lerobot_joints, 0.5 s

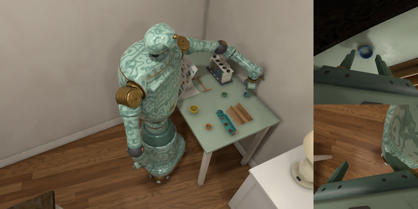R joints 25 26 -124 52 -121 30 -117, 22 -298 480, -41 -5 -91, 20 97 -15, 110. L joints 66 56 -84 55 109 -76 40, 488 524 799, 0 0 -100, 35 -94 0, 59. Torso joints 351. Base. Camera 602 -669 1956, -42 49 -77, 82 57 -8
{"right_j1.pos": 24.8, "right_j2.pos": 25.9, "right_j3.pos": -124.0, "right_j4.pos": 52.2, "right_j5.pos": -120.7, "right_j6.pos": 30.3, "right_j7.pos": -116.7, "right_grip.pos": 100, "left_j1.pos": 66.0, "left_j2.pos": 56.4, "left_j3.pos": -84.5, "left_j4.pos": 54.7, "left_j5.pos": 109.1, "left_j6.pos": -75.9, "left_j7.pos": 39.6, "left_grip.pos": 54, "t1.pos": 351.2, "forward.pos": 0.0, "left.pos": 0.0, "turn_left.pos": 0.0}

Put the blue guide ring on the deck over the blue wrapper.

{"right_j1.pos": 24.8, "right_j2.pos": 25.9, "right_j3.pos": -124.0, "right_j4.pos": 52.2, "right_j5.pos": -120.7, "right_j6.pos": 30.3, "right_j7.pos": -116.7, "right_grip.pos": 100, "left_j1.pos": 64.1, "left_j2.pos": 53.7, "left_j3.pos": -84.1, "left_j4.pos": 50.4, "left_j5.pos": 108.3, "left_j6.pos": -73.6, "left_j7.pos": 37.3, "left_grip.pos": 54, "t1.pos": 351.2, "forward.pos": 0.0, "left.pos": 0.1, "turn_left.pos": 0.0}
